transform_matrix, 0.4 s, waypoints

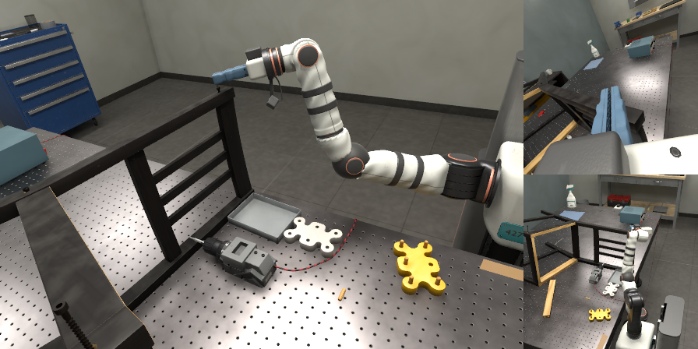R 251 -703 362, 52 -84 -17, -85 -51 -10, 3. Camera 876 -182 627, -68 -47 -56, -51 86 -10
matrix: -0.002 -0.854 0.521 0.251 -0.197 -0.510 -0.837 -0.703 0.980 -0.105 -0.167 0.362; gripper: 0.003

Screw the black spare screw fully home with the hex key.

matrix: -0.032 -0.996 -0.086 0.256 -0.216 0.091 -0.972 -0.704 0.976 -0.012 -0.218 0.358; gripper: 0.000
